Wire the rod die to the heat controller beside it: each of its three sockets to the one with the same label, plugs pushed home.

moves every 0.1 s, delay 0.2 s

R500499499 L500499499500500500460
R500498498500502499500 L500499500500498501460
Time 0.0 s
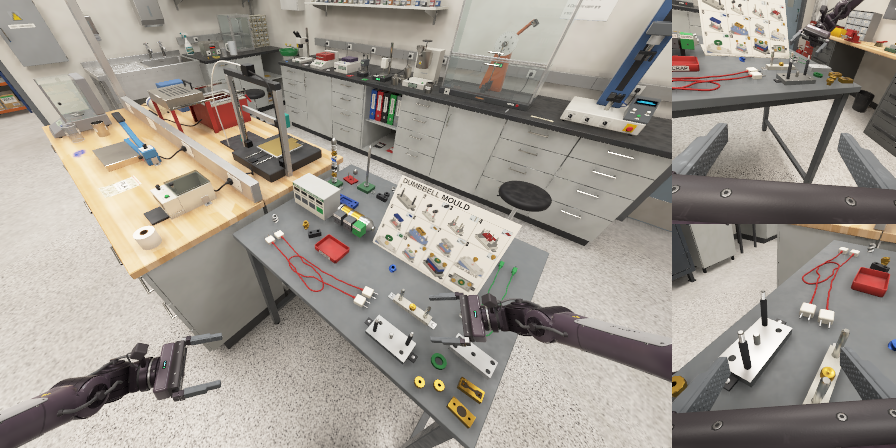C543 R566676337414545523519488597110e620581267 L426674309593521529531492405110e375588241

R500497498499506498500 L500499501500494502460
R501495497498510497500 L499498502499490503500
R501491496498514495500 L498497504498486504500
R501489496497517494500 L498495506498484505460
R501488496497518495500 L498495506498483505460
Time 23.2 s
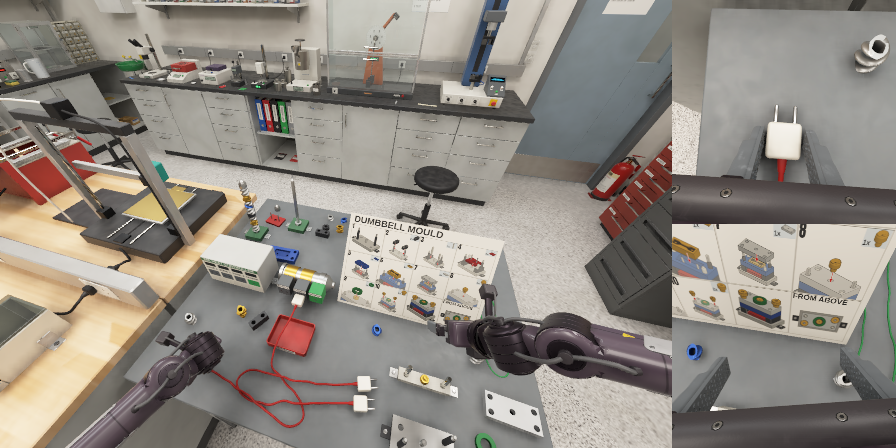C543 R572657322502584554600500496110e628558249 L400691313451585520538500593039e392613225

hold
hold
hold
hold
L500492499500502500500
L500480500500505500500
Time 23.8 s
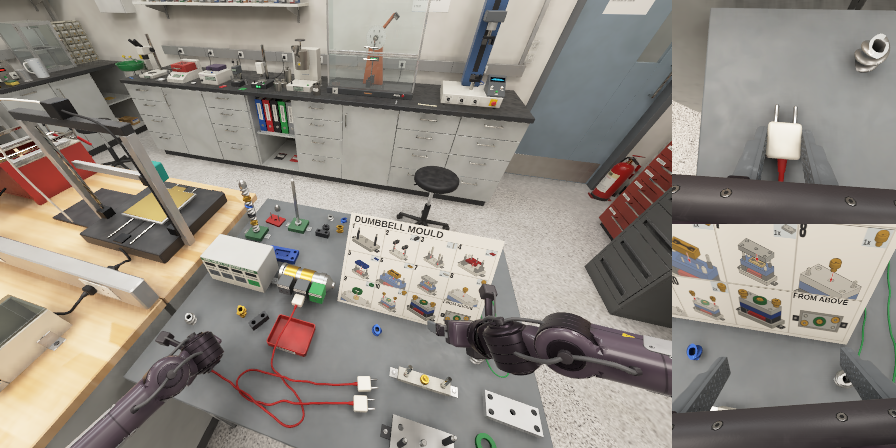C543 R572657322502584554600500496110e628558249 L400691313451585520538500592032e392613225

L498468504500510500500
L497464507501515501500
L494464511502517501500
L493466515502518501500
L492469519501518502500
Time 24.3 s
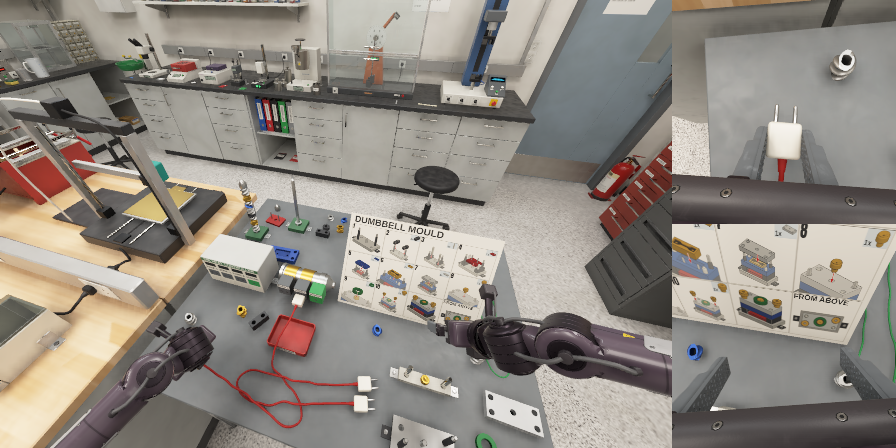C543 R572657322502584554600500496110e628558249 L400677316455584530554500584032e390610218

L491471522502518502500
L491472524502518501500
L492473525502518501500
L494477527502518500500
L495480528501518500500
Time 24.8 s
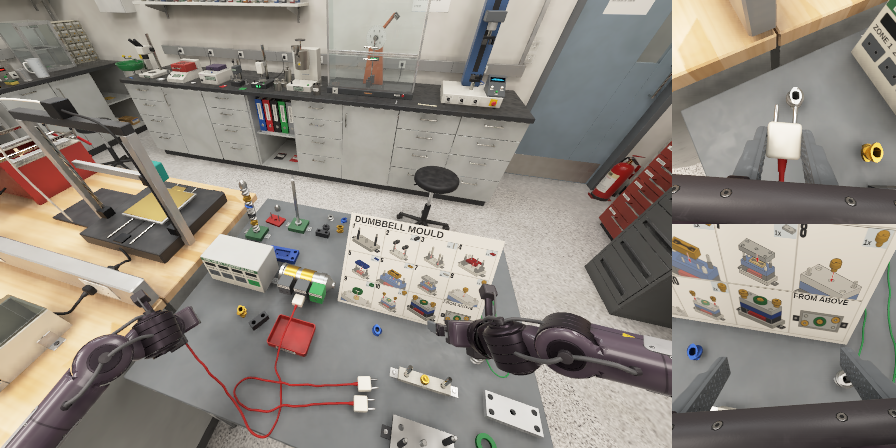C543 R572657322502584554600500496110e628558249 L395661328466582546580499560032e391611219

L495486529501519500500
L496492528500519500500
L495501527499518500500
L494510526499518499500e498498524
L494520524498518499500
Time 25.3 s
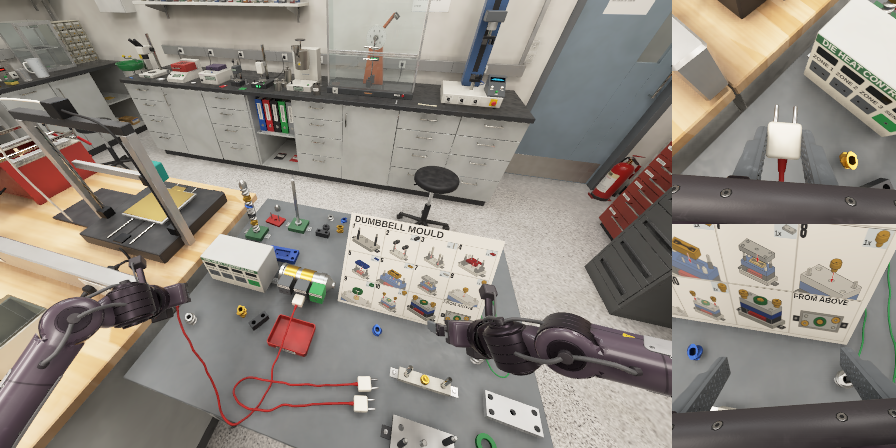C543 R572657322502584554600500496110e628558249 L393654342482581555595499532032e389610228

L495528523498518500500
L495532522498518501500
L497534521498518501500
L501532523499518500500
L505530523499516500500
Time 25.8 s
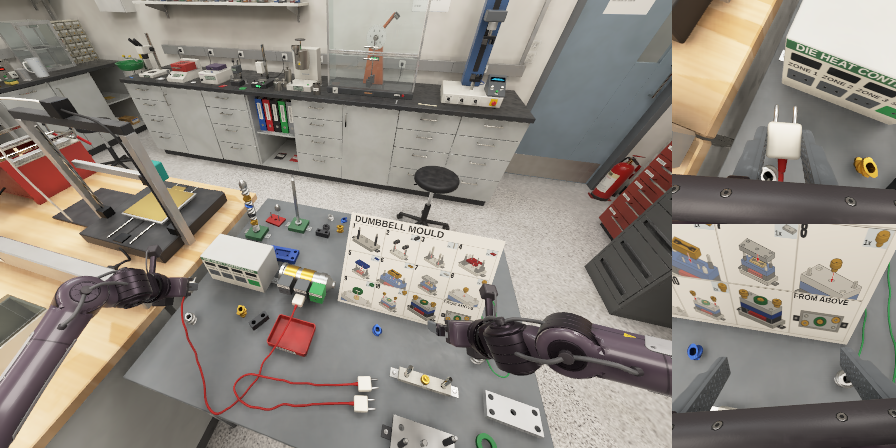C543 R572656322502584554600500496110e629557249 L390667357504584554600499494032e389608245

L506522518500511501500
L505514512500507501500
L502507505
hold
hold
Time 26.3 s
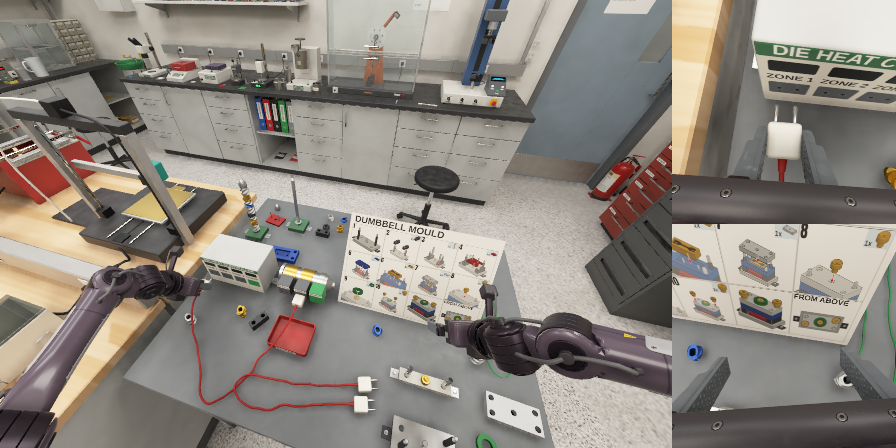C543 R572657322502584554600500496110e629557248 L392680367515585551596500472032e394606259

hold
hold
hold
L501499499
hold
L501499498
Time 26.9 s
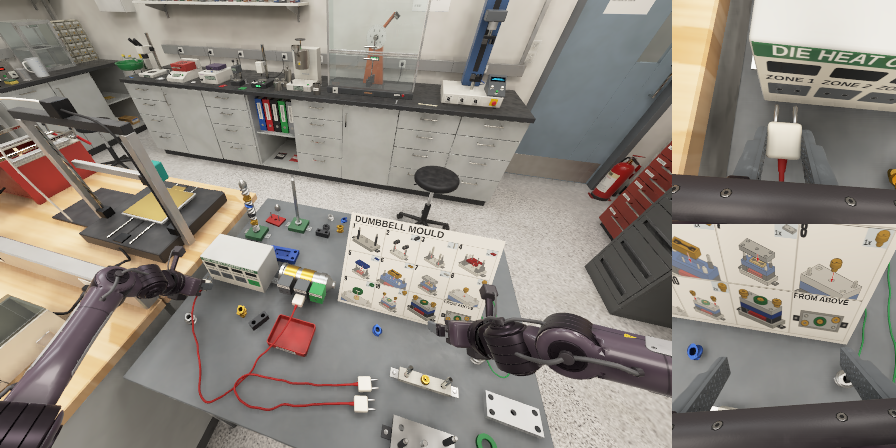C543 R572657322502584554600500496110e629557248 L392681367515585551596500472032e394606259

hold
hold
hold
L501498504
L502497508
L503497508
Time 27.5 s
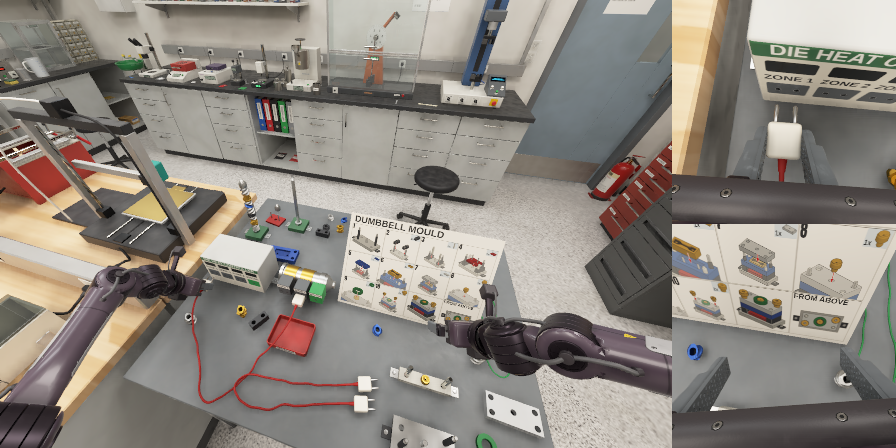C543 R572656322502584554600500496110e629557248 L392681368515585551596500472032e395606260

L503498507
L502499506
L502498506501501500500
L503498508
L504498511
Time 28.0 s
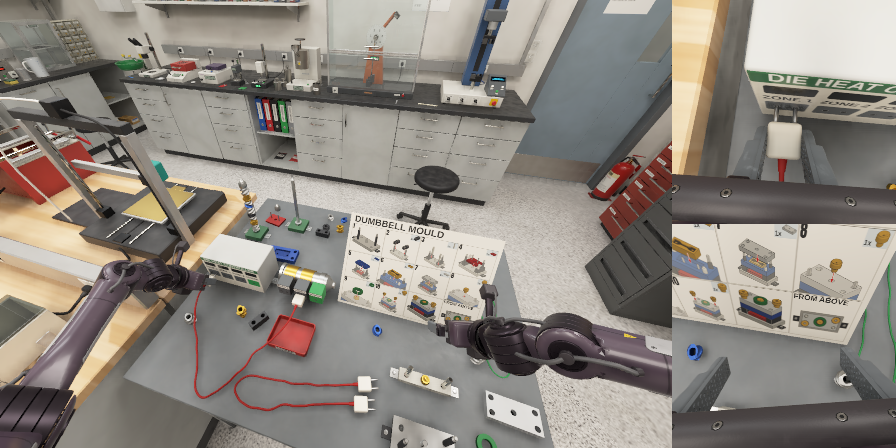C543 R572656322502584554600500496110e629557248 L393680372515585551596500472032e397605264

L505498514
L505498515
L505499518
L505499519
L505499518502499500500
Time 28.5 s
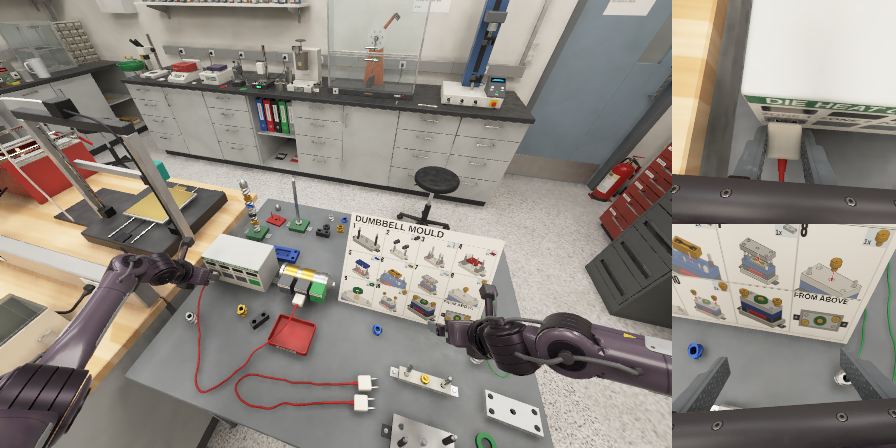C543 R572656322502584555600500496110e629558250 L394680377515585550596500471032e399603272

L504499517
L503499512
L502499506
L501498501
L500498498e499506491
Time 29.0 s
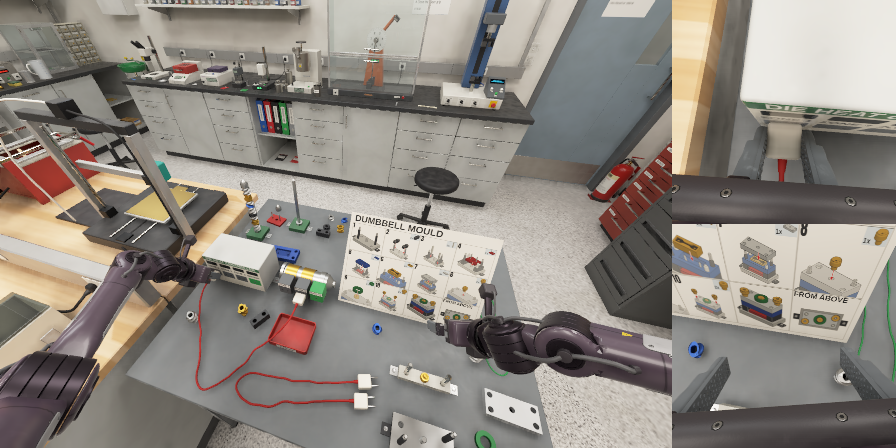C542 R572656323502584555600500496110e629558251 L395680379515586549596500471032e400602274

L501498498
hold
hold
hold
L501498498501500500510
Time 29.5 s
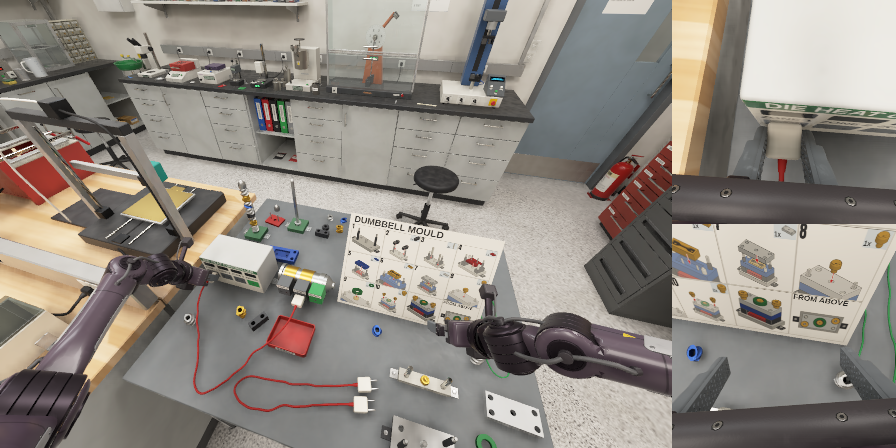C543 R572657322502584554600500496110e629557248 L394680375515585550596500472032e399604268

hold
hold
hold
L499498497
L498491495500501500500
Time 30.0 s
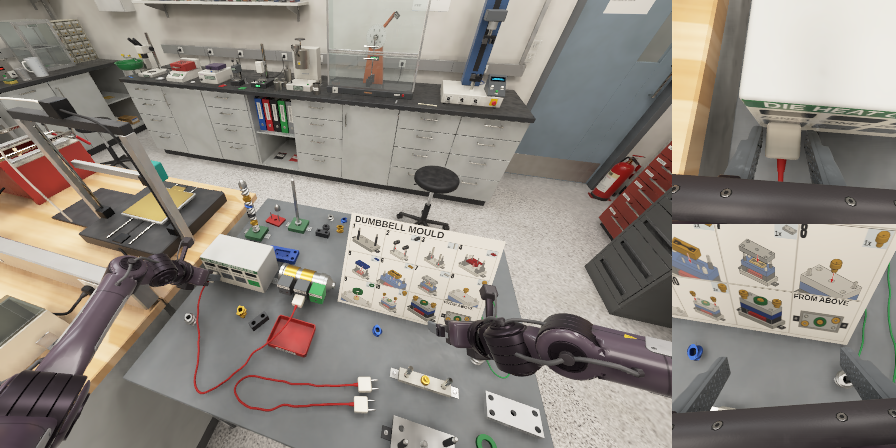C543 R572657322502584554600500496110e629557248 L394680375515585551596500471042e399605267

L499482490500502500500
L505473482501505500500
L515468476501509501500
L528471476501512503500
L539479478502513504497e495505483
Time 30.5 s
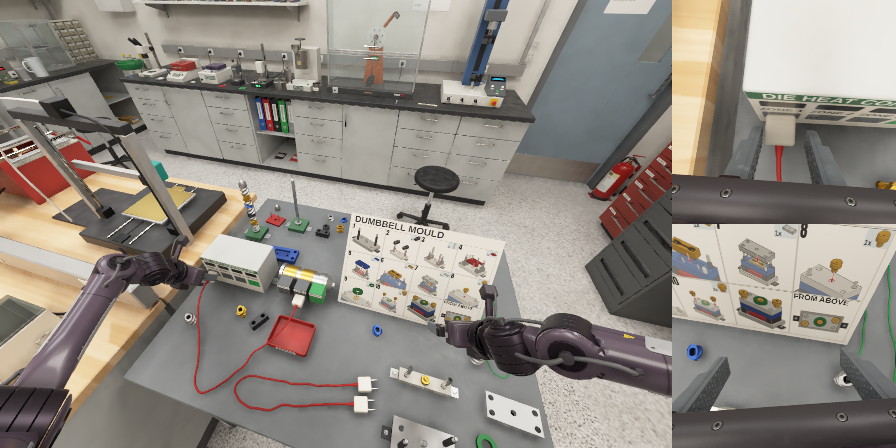C543 R572657322502584554600500496110e629557248 L395673371517584551595501468042e394605261

L546487479502513503500e500508486
L549491480502513503500e502508489
L549494480502513503500e503507491
L548496478502512502500
L546496476502512501500
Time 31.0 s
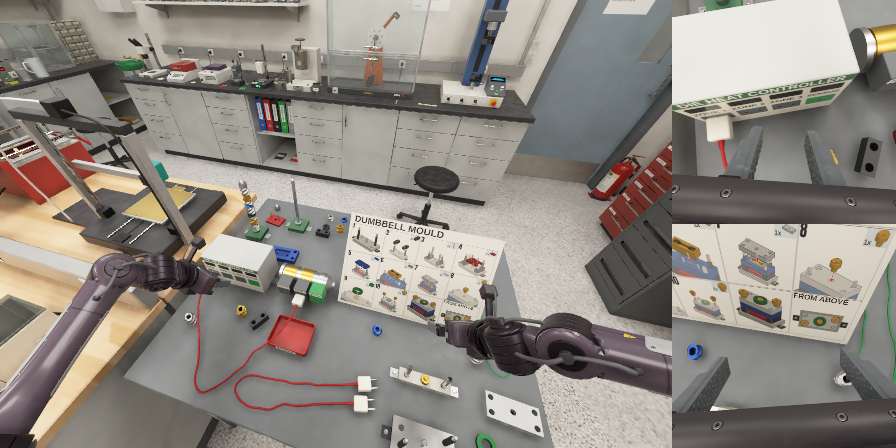C543 R572657322502584554600500496110e628557248 L418662359524584549583509445042e391608250

L545497474502512501500
L545499472501512501500
L544500470501513501500e506507493
L542499469501513500500e506507493
L541500466500512499500e505506494
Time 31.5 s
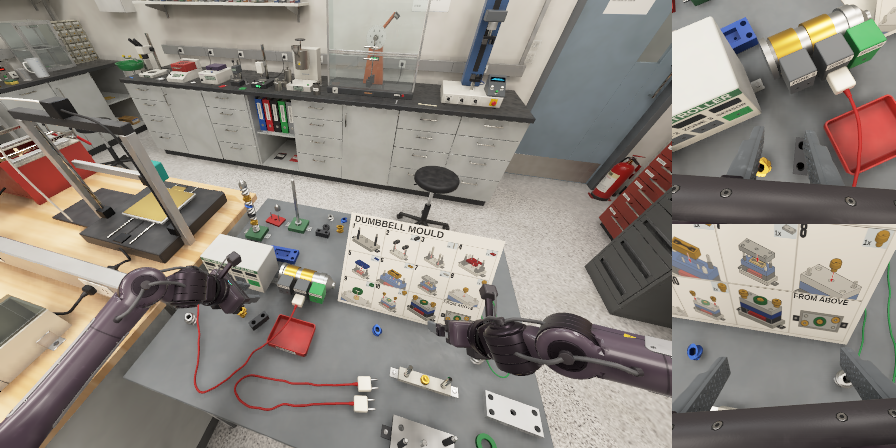C543 R572657322502584554600500496110e628557249 L442661347531583546570513429039e392610245

L540500465499512499500e505506495
L539501464498513499500
L538501463498513499500
L538501462498512499500
L537502461497512499500
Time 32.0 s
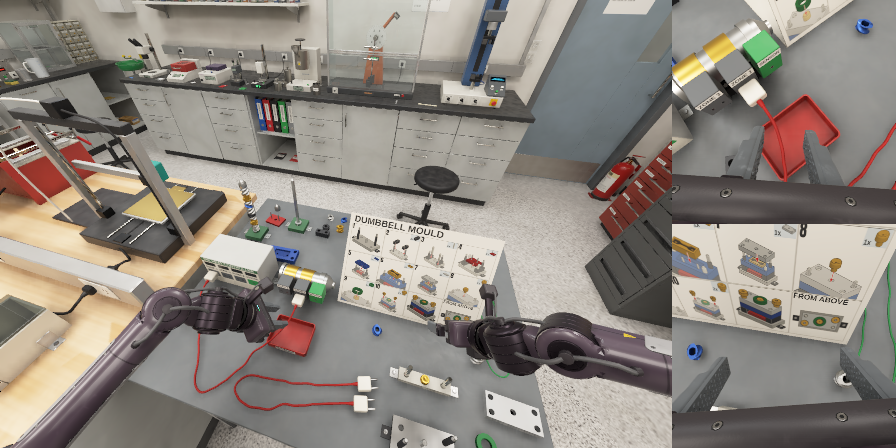C543 R572657322502584554600500496110e628557249 L466661327542584535549512413039e394614241

L537502461497513498500e512509500
L537503461497513498500e514510500
L536504461497513499500e515510503
L536506462496514499500e517510505
L535509464496514499500
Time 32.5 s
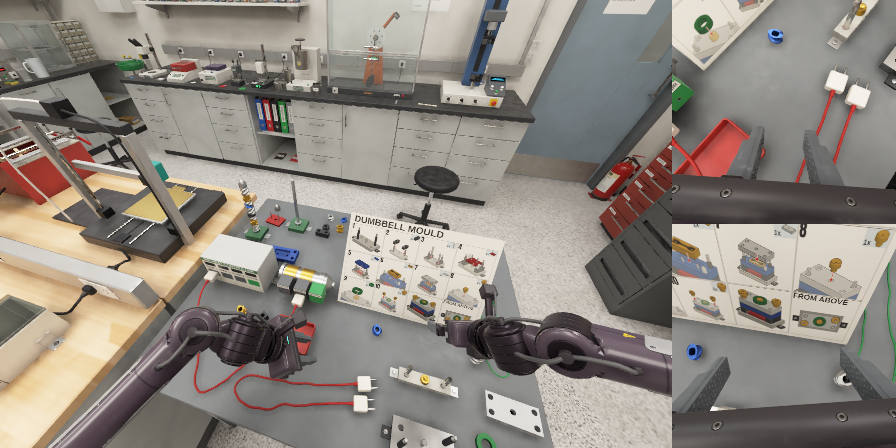C543 R572657322502584554600500496110e628557249 L485663308550584521529507405039e399618240

L531517469497515500500
L526524475498515500500
L517523485499511500500
L507517494499506500500
L502509498
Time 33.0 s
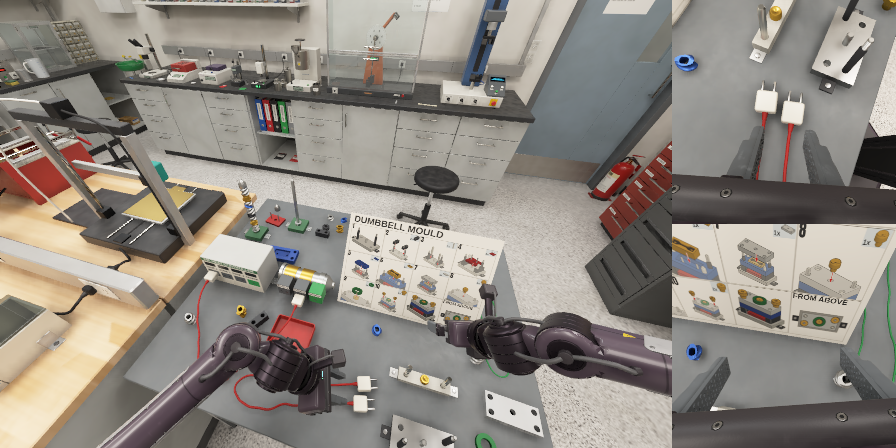C543 R572657322502584554600500496110e628558249 L504671290554584502502501400039e408623243

hold
hold
hold
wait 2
L498499500
hold
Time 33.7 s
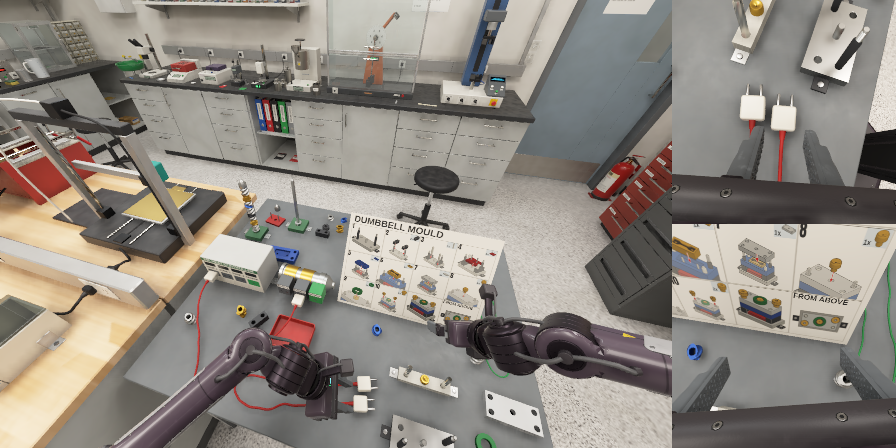C543 R572657322502584554600500496110e628558249 L506676289554584498497500400039e410623244

L498500499
hold
hold
hold
L497509499
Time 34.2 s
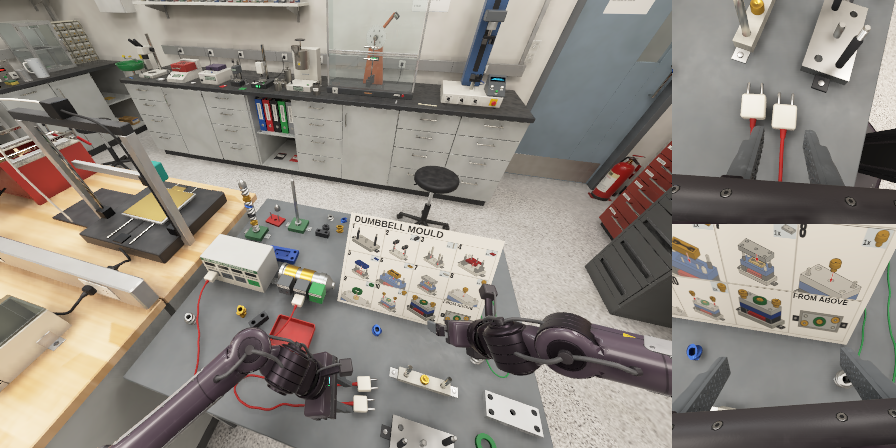C543 R572657322502584554600500496110e628558249 L505676289554584498497500400039e410623244

L495519498
L495525498501500499500
L499527498
L507521498
L514513499500500500500e508502510
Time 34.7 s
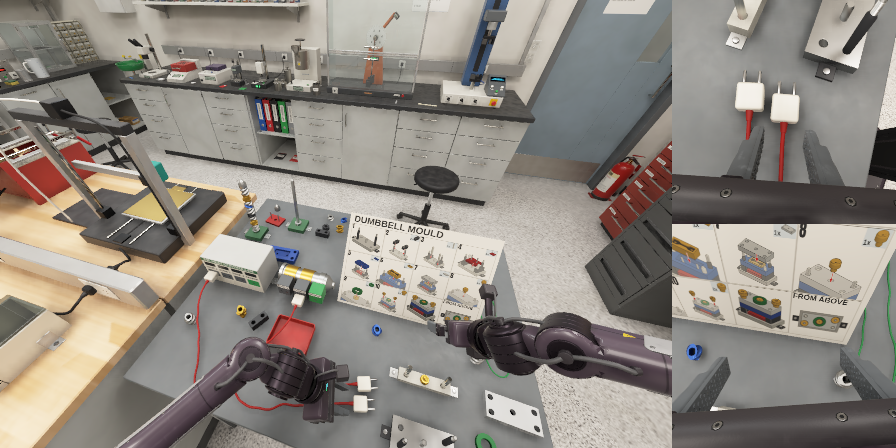C543 R572657322502584554600500496110e628558249 L504686288554584498496500400039e409624241

L518506499e506499517
L517502499e505498517
L513502498e505499513
L509503498e505500510
L505503499
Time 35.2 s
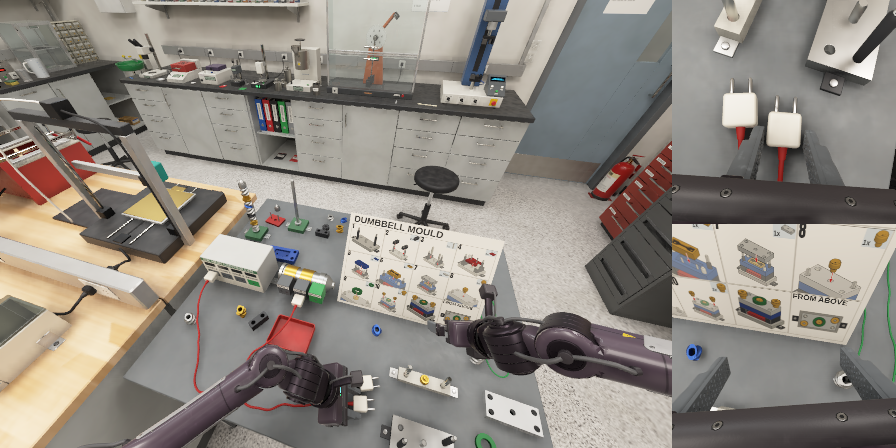C543 R572657322502584554600500496110e628558249 L513690288554584498496500400039e412624247

L502502499
L502502499500500500461
hold
hold
hold
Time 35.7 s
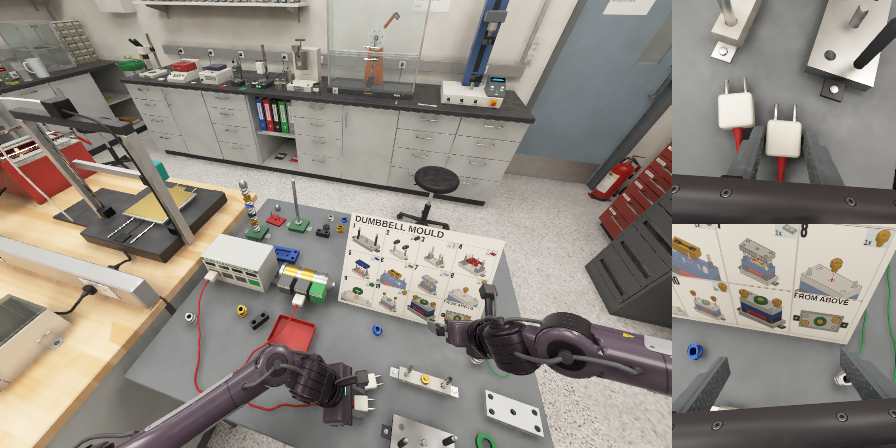C543 R572657322502584554600500496110e628558249 L514691288554584498496500400039e413623249

hold
hold
hold
hold
L499491499500498499500
L498479500500496499500
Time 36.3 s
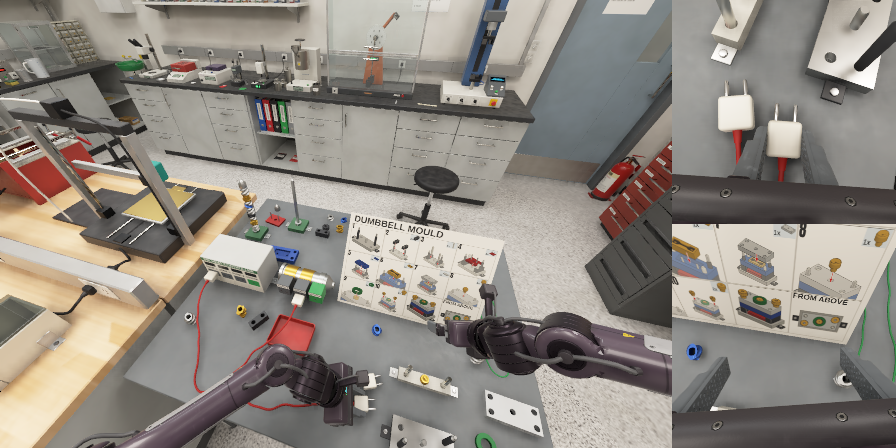C543 R572657322502584554600500496110e628558249 L514691288554584498496500400032e413624249

L493464504501492500500
L487455508500488500500
L481454514500486499500
L475456520500485499500e487493501
L471460523500485500500e488492503
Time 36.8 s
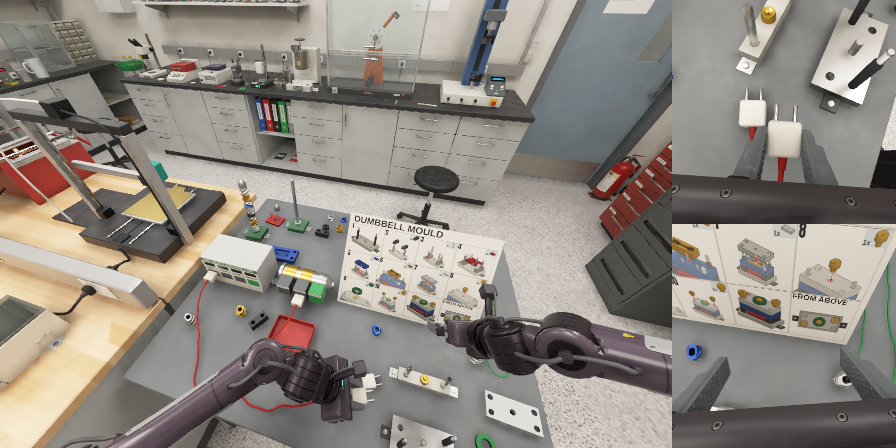C543 R572657322502584554600500496110e628558249 L511674291554584506511500401032e407621248

L469463525500485500500
L468466527500485499500
L466469529500485499500e481482511
L464474532500484499500e478478512
L463480534500482499500
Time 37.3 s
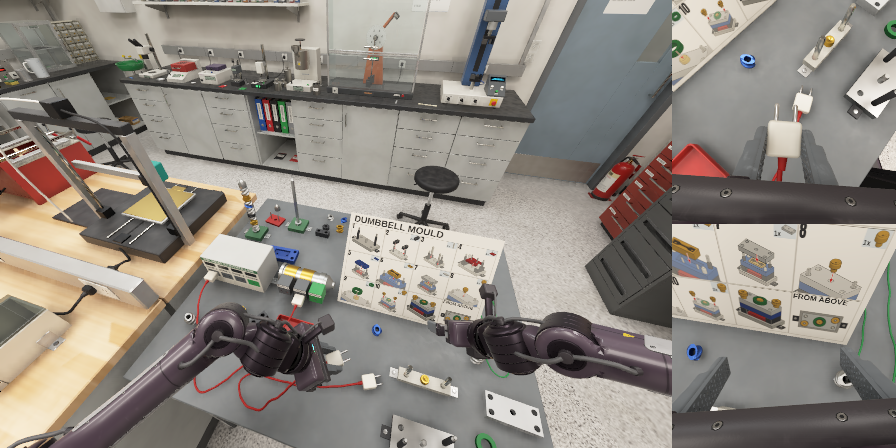C543 R572657322502584554600500496110e628557249 L494653305551583521539500408032e398614251

L463489534500482500500
L463497533500482500500
L463507531500481500500
L463517528500481501500
L464527525500482501500
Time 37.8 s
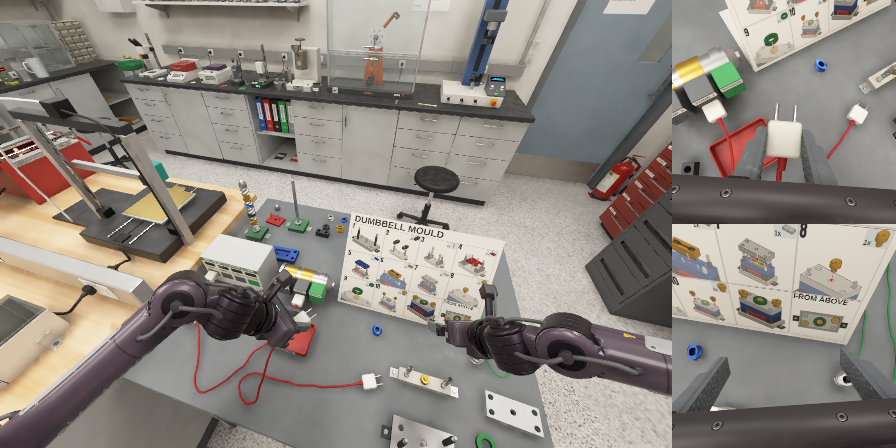C543 R572657322502584554600500496110e628557248 L477646322543583535565499424032e391608251

L466534522500482501500
L469539521500482501500
L474542521500483501500
L483541524500484500500
L492538525500486500500
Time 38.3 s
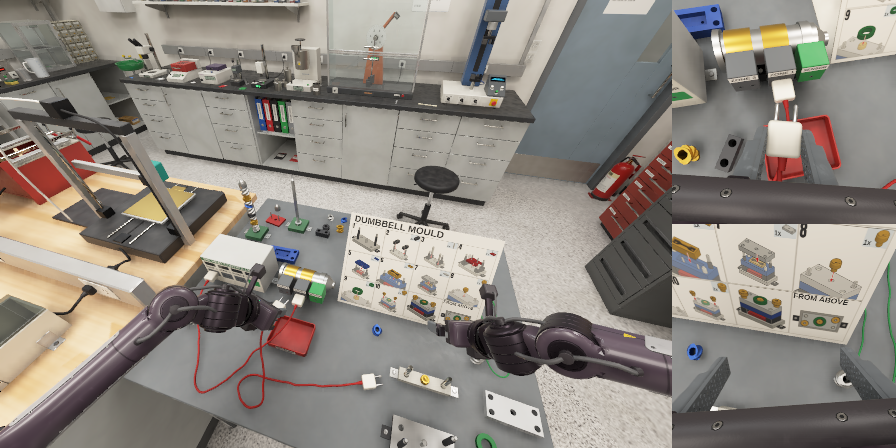C543 R572657322502584554600500496110e628557249 L457664338526584548589499454032e390609245

L499528521500490501500
L503517514501495501500
L503507506501498500500
hold
L500499499
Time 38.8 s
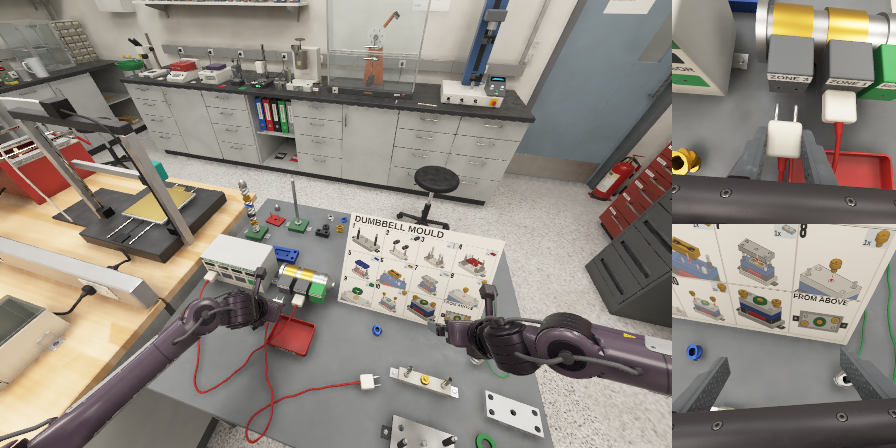C543 R572657322502584554600500496110e628557248 L454680349516584552596500471032e397614249

hold
L500500500
L500500503e506503503
L501499506
L502499507
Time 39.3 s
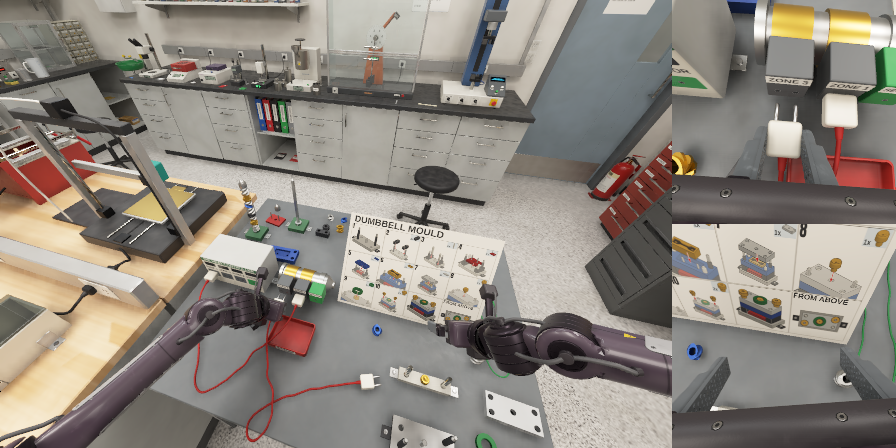C543 R572657322502584554600500496110e628557249 L454680350516584552596500471032e398615249

L502499507500500500500
L502499506
L502499507
L503499509500500500500
L503499511
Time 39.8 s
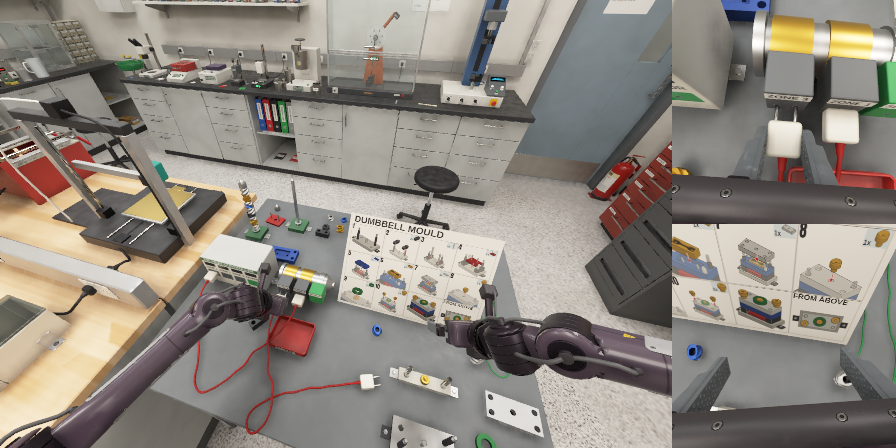C543 R572657322502584554600500496110e628557248 L455680354515584551596500472032e401615253

L504499515
L505499516
L505499519
L506500521
L505499519
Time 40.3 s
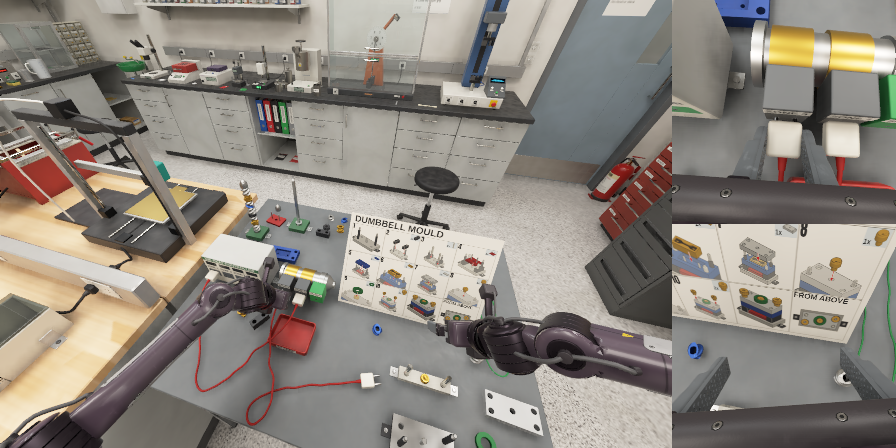C543 R572657323502584555600500496110e629558251 L456681359515585550596500471032e404616258

L504499518
L503499513
L501499507
L500499502
L500499498
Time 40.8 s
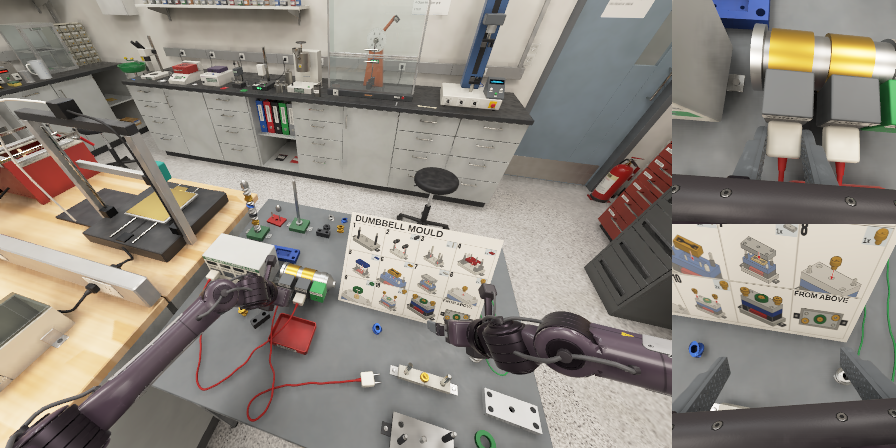C543 R572657323502584555600500496110e629558251 L457681360515585550596500472032e404615259

L500499498
hold
hold
L500499498
L500499498501500499510
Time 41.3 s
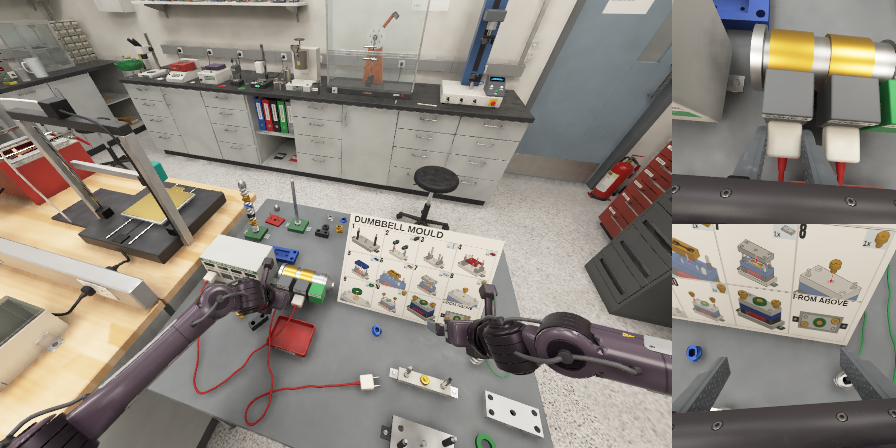C543 R572657322502584554600500496110e628558248 L456680357515585551596500472032e403615255

hold
hold
hold
L498498497
L497491494500501500500
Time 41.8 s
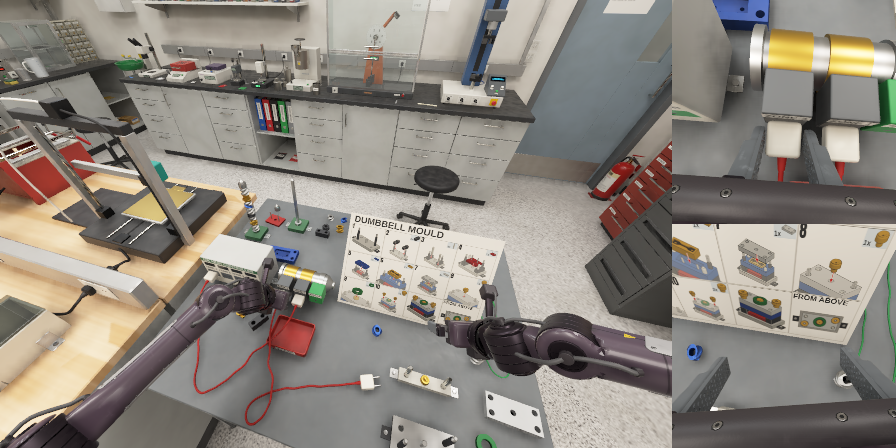C543 R572657322502584554600500496110e628557248 L456680357516584551596500472042e402615255

L497482489500503500500
L499473482500508500500e489496491
L502468475500513500500
L508473472500516500500
L514481471500518500497
